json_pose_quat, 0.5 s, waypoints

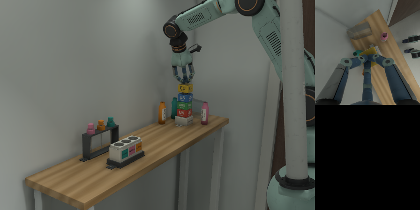R 548 -71 200, 11 -43 -90, -67 64 -39, 0, tips 0 -7 146, 8 4 147, -8 4 147. Camera -473 1055 480, 70 -66 -25, -68 -73 3
{"arm": {"position": [0.548, -0.071, 0.200], "rotation": [0.029, 0.361, -0.905, 0.225], "gripper": 0.000, "thumb": [0.000, -0.007, 0.146], "index": [0.008, 0.004, 0.147], "middle": [-0.008, 0.004, 0.147]}}

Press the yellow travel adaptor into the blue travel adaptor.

{"arm": {"position": [0.547, -0.074, 0.171], "rotation": [0.031, 0.361, -0.904, 0.224], "thumb": [0.000, -0.006, 0.146], "index": [0.003, 0.003, 0.144], "middle": [-0.003, 0.005, 0.145]}}
